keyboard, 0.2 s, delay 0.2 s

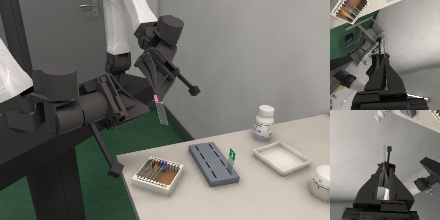R -49 284 572, 68 4 73, -58 65 50, 22. L -9 275 635, -25 23 -94, 70 -64 -33, 0. Camera 457, 0 44 90, 100 -1 0

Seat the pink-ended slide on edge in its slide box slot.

R> f2 w1 q1
